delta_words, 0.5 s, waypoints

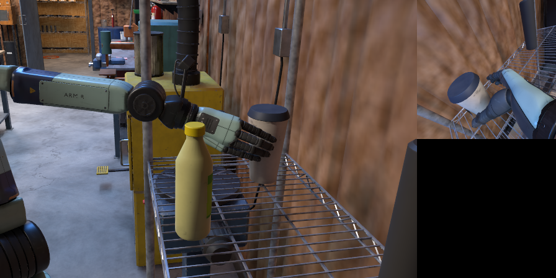R 101 283 812, 68 45 58, 65 0 -76, 96, tips 15 -12 123, 21 106 124, 4 106 125, -13 107 122, -28 104 102. Camera 404, 1 34 94, 100 -3 0

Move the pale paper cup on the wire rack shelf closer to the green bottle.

R right 40 down 20 away 32 cw 1t500500500
